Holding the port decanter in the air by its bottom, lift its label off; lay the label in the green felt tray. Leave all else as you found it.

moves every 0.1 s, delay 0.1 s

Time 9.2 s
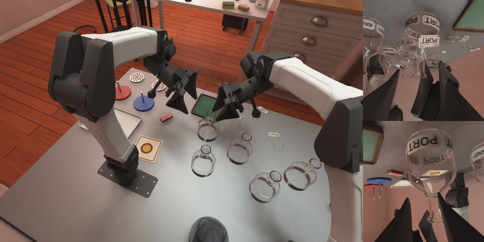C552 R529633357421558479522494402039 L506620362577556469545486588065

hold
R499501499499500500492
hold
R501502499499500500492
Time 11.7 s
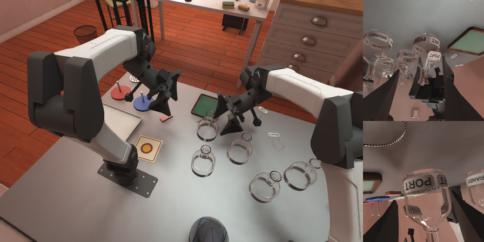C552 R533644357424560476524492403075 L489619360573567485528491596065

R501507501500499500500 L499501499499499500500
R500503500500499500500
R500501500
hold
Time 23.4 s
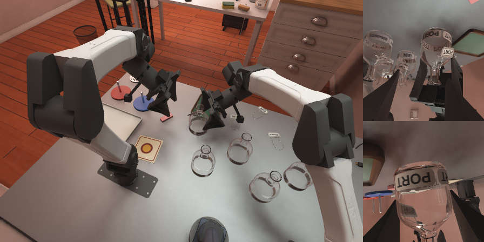C552 R518644362422558478521492403072 L489619359573567485527491596065

R498497500500500502510
hold
hold
hold
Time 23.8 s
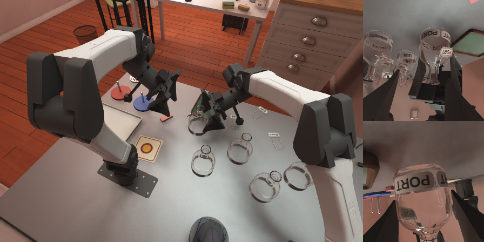C552 R517643363420556479521493403075 L489619359573567485527491596065

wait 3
R502499499
R503499499
R504498500
R505498500500501500500
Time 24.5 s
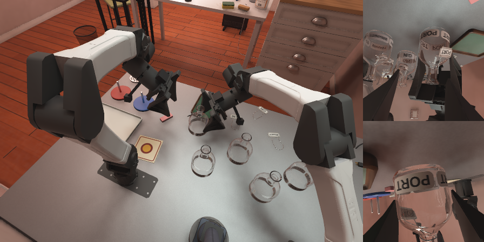C552 R518644363420557478521492403075 L489619359573567485527491596065

R506498501500502500500
R506501501500502499500
R506503500499502499500
R506503500499503499500
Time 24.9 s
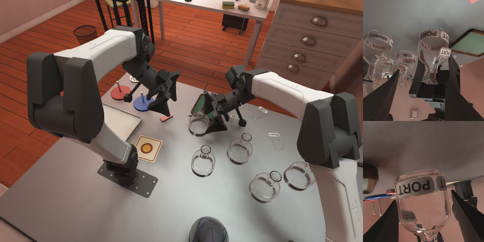C552 R519643364420557481519494402075 L489620359573567485527491596065

R507503499499504499500
R508503499498505498500
R508504497498505498500
R506504497498505498500
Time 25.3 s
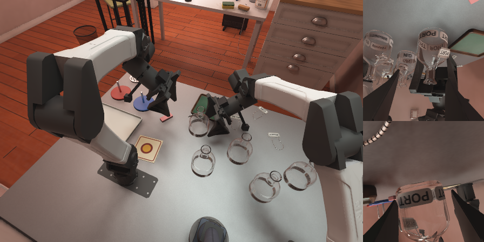C552 R522644365419557486514494401075 L489620359573567485527491596065

R504504497499506498500
R503504497499506498500
R504507493496507497500
R505511488493508496500
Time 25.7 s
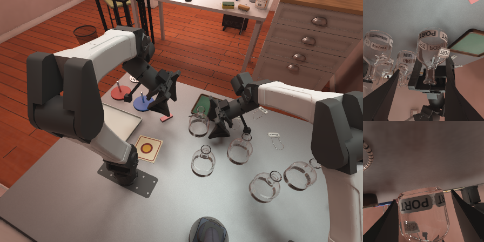C552 R522642367419558495507503400075 L489620359573567485527491596065

R506514484490509496500
R506517479486510496500
R507521474482511496500
R507523469479512496500
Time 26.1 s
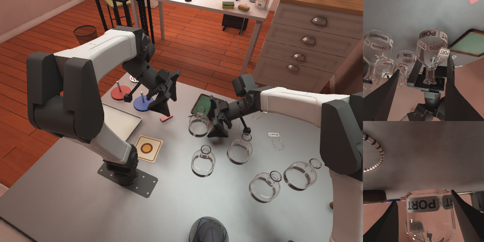C552 R522641371419558507501513401075 L489620359573567485527491596065

R507523464476513497500
R507524461474513497500
R508525458471513497500
R508525459471513497500
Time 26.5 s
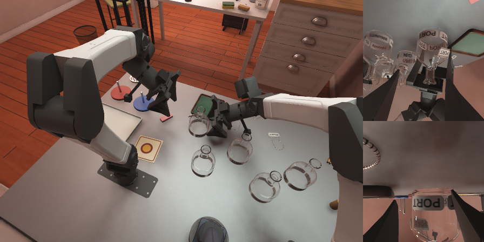C552 R522641372420557518491518402075 L489620359573567485527491596065

R507524460472512497500
R507522463474510497500
R506520467477508498500
R506516471480506498500
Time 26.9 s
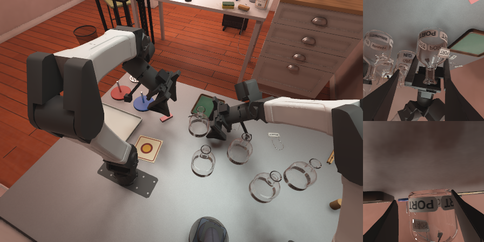C552 R522644368422559520483510402075 L489620359573567485527491596065

R505513476483505498500
hold
hold
hold
